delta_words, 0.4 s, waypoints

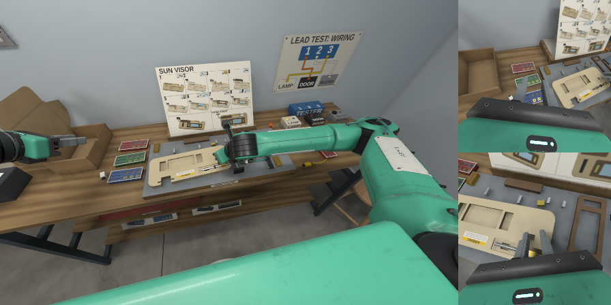R -34 487 428, -39 76 52, 78 -3 62, 23. L -459 321 340, 18 59 79, 97 1 -23, 30. Base. Head -12 48. Camera 561, 0 74 67, 100 0 0

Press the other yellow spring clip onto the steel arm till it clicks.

R left 9 away 36 tipnear 4 ccw 25 tipright 2 open 1 L right 0 B500500500
